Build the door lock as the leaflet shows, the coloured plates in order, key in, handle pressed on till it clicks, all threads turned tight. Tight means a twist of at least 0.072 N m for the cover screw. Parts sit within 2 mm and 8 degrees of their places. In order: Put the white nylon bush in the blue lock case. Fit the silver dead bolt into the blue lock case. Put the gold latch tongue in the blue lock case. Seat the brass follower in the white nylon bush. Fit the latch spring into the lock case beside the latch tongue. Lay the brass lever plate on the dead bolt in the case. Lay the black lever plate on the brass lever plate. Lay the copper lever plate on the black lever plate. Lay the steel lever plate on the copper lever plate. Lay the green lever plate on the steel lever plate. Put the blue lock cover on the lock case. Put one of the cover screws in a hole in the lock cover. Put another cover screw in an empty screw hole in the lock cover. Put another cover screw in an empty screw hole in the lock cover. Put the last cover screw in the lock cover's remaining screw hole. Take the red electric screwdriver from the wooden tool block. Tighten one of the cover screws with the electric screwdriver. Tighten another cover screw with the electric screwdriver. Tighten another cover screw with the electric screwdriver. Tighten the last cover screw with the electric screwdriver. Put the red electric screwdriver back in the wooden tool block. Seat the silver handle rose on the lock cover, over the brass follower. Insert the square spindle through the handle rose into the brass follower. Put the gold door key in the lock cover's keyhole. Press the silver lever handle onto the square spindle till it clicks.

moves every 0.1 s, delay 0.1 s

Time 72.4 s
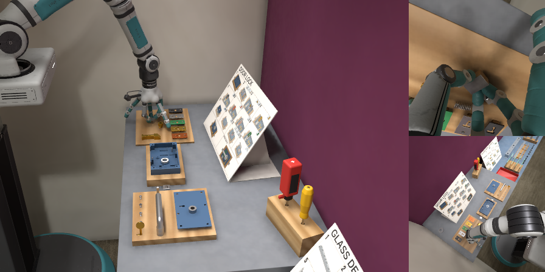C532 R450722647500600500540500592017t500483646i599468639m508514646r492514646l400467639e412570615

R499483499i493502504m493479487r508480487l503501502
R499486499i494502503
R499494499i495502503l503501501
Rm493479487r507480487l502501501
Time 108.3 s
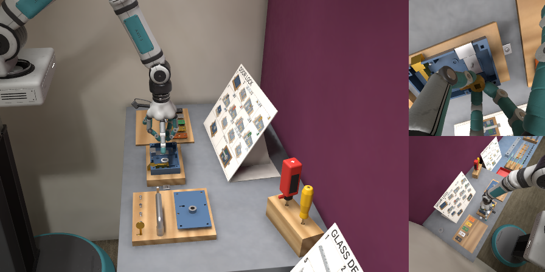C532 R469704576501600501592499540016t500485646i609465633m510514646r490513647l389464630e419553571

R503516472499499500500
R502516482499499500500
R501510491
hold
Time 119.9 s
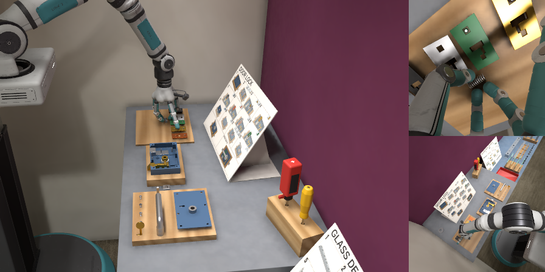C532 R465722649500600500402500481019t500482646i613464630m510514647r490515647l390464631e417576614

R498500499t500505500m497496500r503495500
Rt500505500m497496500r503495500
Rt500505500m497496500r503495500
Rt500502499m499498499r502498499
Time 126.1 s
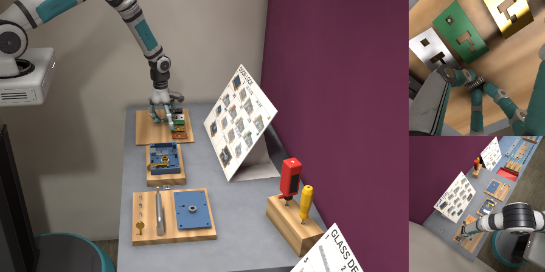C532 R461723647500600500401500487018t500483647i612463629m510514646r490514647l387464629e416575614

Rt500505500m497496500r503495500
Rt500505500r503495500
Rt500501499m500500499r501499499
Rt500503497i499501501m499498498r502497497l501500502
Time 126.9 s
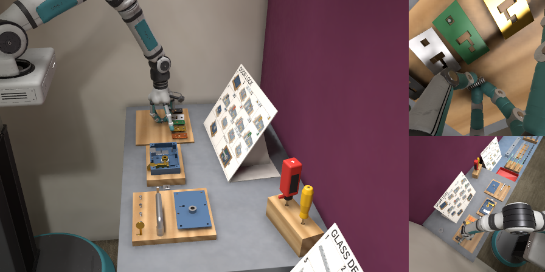C532 R461723647500600500401500487011t500487646i610464631m508512646r493511647l391465632e416575614

Ri494502505r502496498
Rl505501503
Ri496501503l503501502
hold
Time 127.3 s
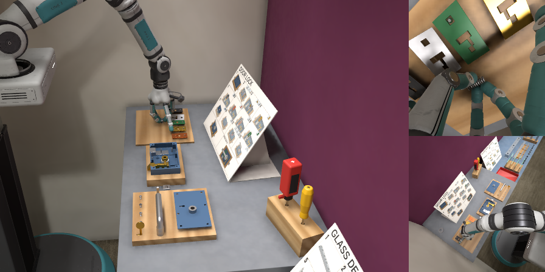C532 R461723647500600500401500487010t500487647i603466637m508512646r493511647l398467637e416575614

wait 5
R499498499
R499496499
R500493499
R500490499
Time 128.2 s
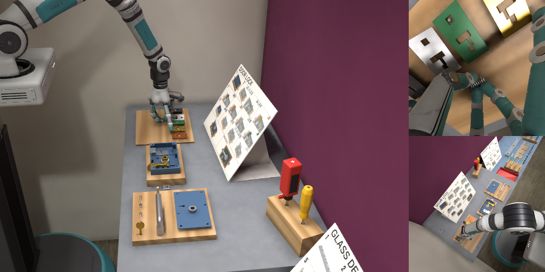C532 R461723647500600500401500487010t500488647i602467638m508511646r493511647l398467638e416574614

R500482498500502500500r501495498
R500472496500506501500
R502468485499512501500
R506471468499518501500
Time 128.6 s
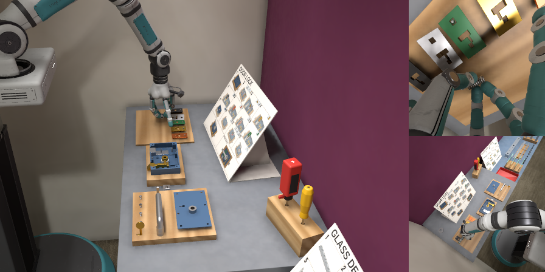C532 R461716647500600500400500490010t500487647i602467638m508511646r493510647l398467638e414569612

R509480454498522501500
R511490447498524501500
R511497446497526500500
R511499446497527500500
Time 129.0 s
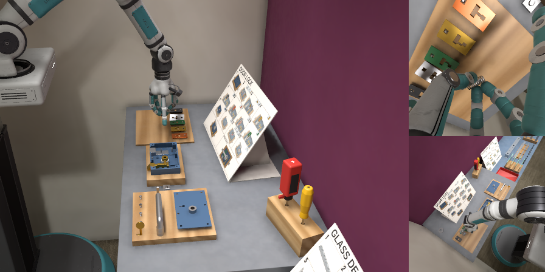C532 R464707630498600498402498521010t500487647i602467638m508511646r493510647l398467638e415561602

R511499447497528500500
R510499446497528500500
R510499446496528500500m501497500
R510500446496528500500
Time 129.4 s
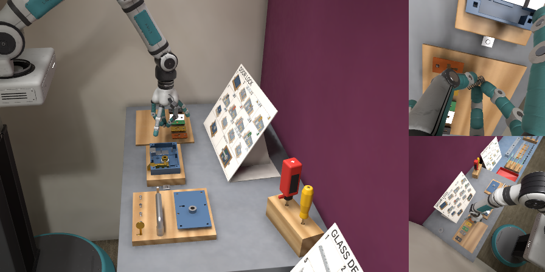C532 R469707607496600496419500558010t500487647i602467638m508511646r493510647l398467638e419559590

R511500447496528499500
R511499446496527499500
R511499446496526499500
R511499446496525498500
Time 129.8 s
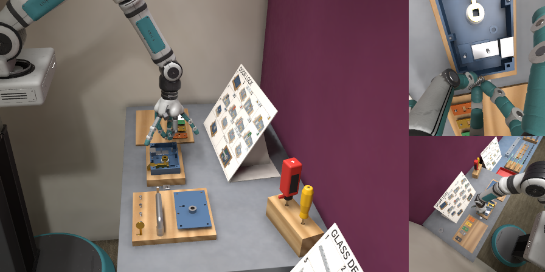C532 R473707584494600492449504586010t500487647i602467638m508511647r493510647l398467638e422559578

R510500449496522498500
R509501454497518499500
R507505464498513499500
R505509474498508499500
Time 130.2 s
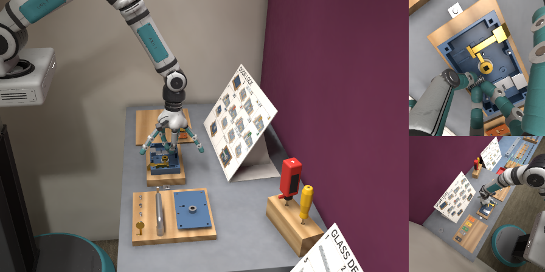C532 R477707563493599490480509598010t500487647i602467638m508511647r493510647l398467638e424561567

R503509485498504500500
R501504494499502500500m499498499r500496498
hold
R499499500
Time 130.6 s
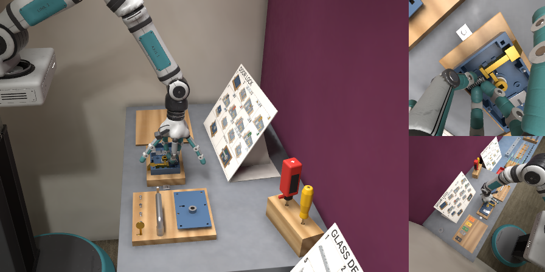C532 R479711555492599489488510599010t500487647i602467638m508511647r493510647l398467638e427564563

hold
R499501500500498500500
R500503500500494501500
R500503499501494502500
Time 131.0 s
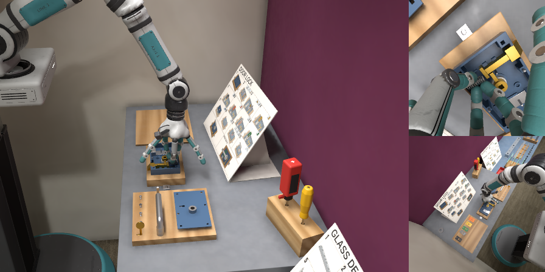C532 R479711555492599488487511599010t500487647i602467638m508511647r492510647l398467638e427564564

R499502499
R499501499500499500500
R501500500
R502500500
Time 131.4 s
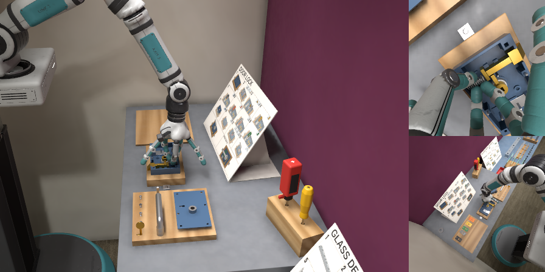C532 R479712555491599489482510598010t500487647i602467638m508511647r492510647l398467638e428565563

R501500500
R499500500501500497500
R497501499501499493500
R496502499501499492500
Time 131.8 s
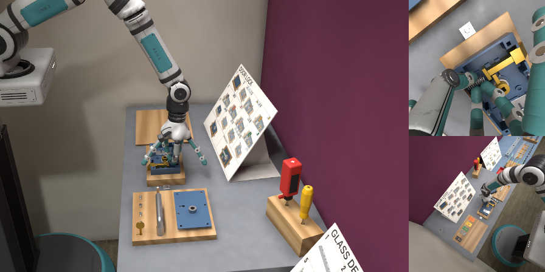C532 R479713555493599489481510598010t500487647i602467638m508511647r493510647l398467638e428565563

R497502499
R499501499
Rm501497499r500497499
hold
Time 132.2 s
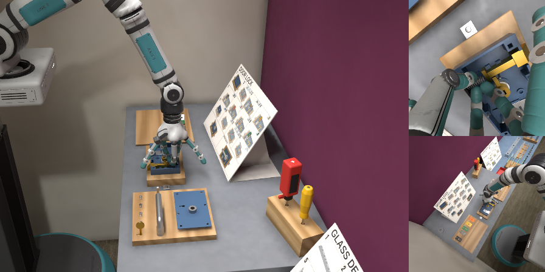C532 R479714555500599489481510598010t500487647i602467638m508511647r492510647l398467638e427564563

hold
Rt500502499m500499499r500498499
Rt500501500m499500500r500499500
Rt500499500m500501500r500501500
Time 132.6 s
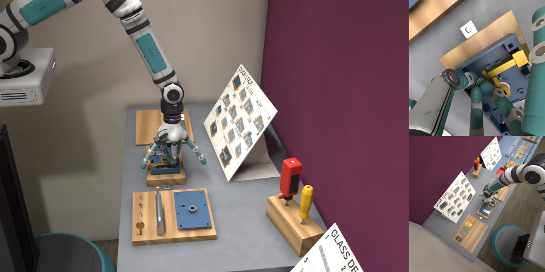C532 R479714555500599489481510598010t500487647i602467638m508511647r492510647l398467638e427564563

Rm501501500r499501500
Rt500499500
Rt500498500m502501500r499501500
Rt500496500m503503500r498502500
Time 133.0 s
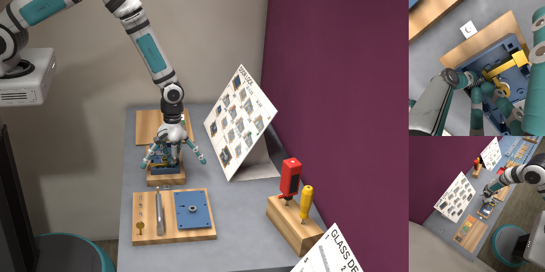C532 R479714555500599489481510598012t500486647i602467638m508512647r491511647l398467638e427564563

hold
Rt500495501m503503501
Rt500496501m503502501
R500496499t500496501
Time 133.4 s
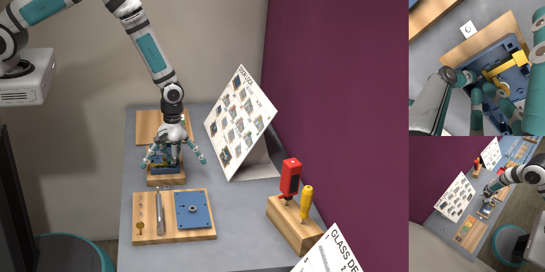C532 R479714555500599489481510598017t500485646i602467638m509514646r490513647l398467638e427564563

R500489499t500496501
R499485499t500497501m500500501
R499485500i501500499m499499500l499500499
R499489500t500502500i506498496l494498496
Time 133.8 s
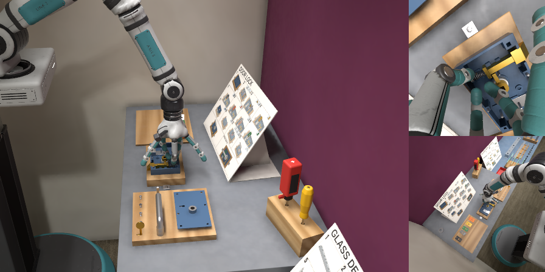C532 R479710555500599489481510598021t500480647i602467638m512516647r490513647l398467638e425561563

Ri508498494m499498499l492497494
Rt500503499i507498494l492497494
Ri504499496
Rt500501500l497499497
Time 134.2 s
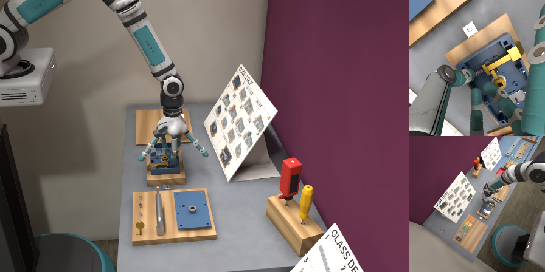C532 R479708555500599489481510598019t500482647i608465633m511514647r490513647l391464632e424559563

R499499507t500497500i502499498m501503500r498503499
R498499521501500500500t500493500m504506500r496506499
R498499536502501500500t500490500m506508500r495509500
R497499546t500490500m506508500r494509500
